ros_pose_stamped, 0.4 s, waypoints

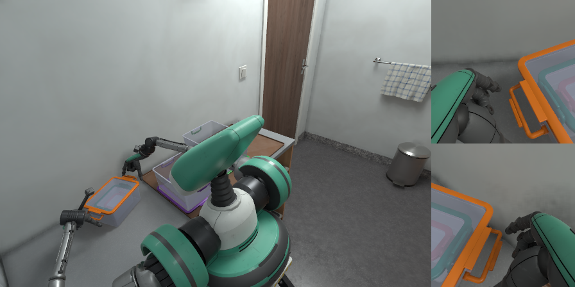R 722 8 91, -18 39 -90, 91 42 0, 68, tips 15 -10 124, 16 103 124, 6 44 74, -10 40 66, -22 40 59. L 596 283 90, 17 -39 -91, -91 -42 0, 67, tips 15 9 124, 15 -101 125, 6 -44 74, -10 -40 66, -22 -39 60. Base. Camera -279 349 866, 61 -58 -54, -72 -69 -6
right_pose: {position: {x: 0.7220, y: 0.0085, z: 0.0913}, orientation: {x: -0.527, y: -0.821, z: -0.116, w: 0.185}}
right_gripper: {position: 0.0677}
right_thumb: {thumb_x: 0.0152, thumb_y: -0.0096, thumb_z: 0.1238}
right_index: {index_x: 0.0155, index_y: 0.1026, index_z: 0.1243}
right_middle: {middle_x: 0.0065, middle_y: 0.0436, middle_z: 0.0744}
right_ring: {ring_x: -0.0103, ring_y: 0.0405, ring_z: 0.0661}
right_little: {little_x: -0.0217, little_y: 0.0395, little_z: 0.0593}
left_pose: {position: {x: 0.5962, y: 0.2827, z: 0.0901}, orientation: {x: 0.822, y: -0.526, z: 0.182, w: 0.119}}
left_gripper: {position: 0.0666}
left_thumb: {thumb_x: 0.0151, thumb_y: 0.0094, thumb_z: 0.1239}
left_index: {index_x: 0.0152, index_y: -0.1006, index_z: 0.1254}
left_middle: {middle_x: 0.0063, middle_y: -0.0438, middle_z: 0.0741}
left_ring: {ring_x: -0.0098, ring_y: -0.0402, ring_z: 0.0660}
left_little: {little_x: -0.0217, little_y: -0.0393, little_z: 0.0597}
base: {forward: 0.0000, left: 0.0000, turn_left: 0.000}

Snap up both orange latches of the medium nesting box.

right_pose: {position: {x: 0.7220, y: 0.0085, z: 0.0915}, orientation: {x: -0.527, y: -0.821, z: -0.116, w: 0.185}}
right_gripper: {position: 0.0416}
right_thumb: {thumb_x: 0.0153, thumb_y: 0.0088, thumb_z: 0.1244}
right_index: {index_x: 0.0155, index_y: 0.0810, index_z: 0.1253}
right_middle: {middle_x: 0.0065, middle_y: 0.0436, middle_z: 0.0737}
right_ring: {ring_x: -0.0104, ring_y: 0.0406, ring_z: 0.0663}
right_little: {little_x: -0.0215, little_y: 0.0395, little_z: 0.0593}
left_pose: {position: {x: 0.5962, y: 0.2826, z: 0.0902}, orientation: {x: 0.822, y: -0.526, z: 0.182, w: 0.119}}
left_gripper: {position: 0.0463}
left_thumb: {thumb_x: 0.0152, thumb_y: -0.0069, thumb_z: 0.1248}
left_index: {index_x: 0.0152, index_y: -0.0906, index_z: 0.1254}
left_middle: {middle_x: 0.0063, middle_y: -0.0439, middle_z: 0.0734}
left_little: {little_x: -0.0215, little_y: -0.0393, little_z: 0.0599}
base: {forward: -0.0001, left: -0.0002, turn_left: 0.000}
